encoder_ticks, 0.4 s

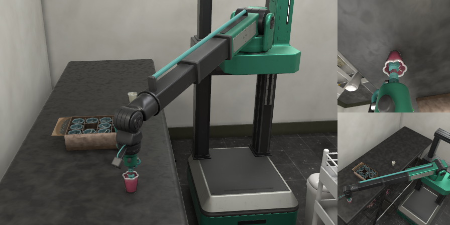R joints 38 81 223 216 0 -81 -31, 769 -553 692, 0 0 -100, -12 -99 0, 40. Torso joints 534. Camera 1776 -527 1314, -92 8 -38, 9 100 -1
2475,2966,223,216,2050,1129,1698,40,534

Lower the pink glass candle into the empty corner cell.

2476,2966,223,216,2050,1130,1698,0,534
